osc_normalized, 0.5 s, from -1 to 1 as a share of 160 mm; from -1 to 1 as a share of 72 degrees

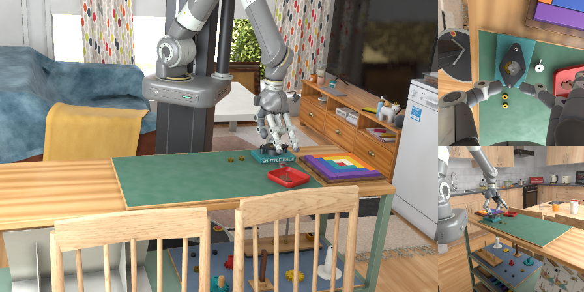R 307 458 919, 0 -1 -100, 75 66 -1, 32, tips 0 -28 159, 30 124 158, 0 27 160, -30 124 157. Base. Camera 1933 750 1494, -90 -26 -35, -29 95 6

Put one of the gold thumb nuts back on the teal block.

[0.379, -0.532, -0.179, 0.012, -0.004, 0.303, 0.77, 0.000, 0.045, -0.016, 0.000, -0.021, 0.021, 0.000, -0.055, -0.022, 0.000, -0.027, 0.027, 0.000, 0.000, 0.000]
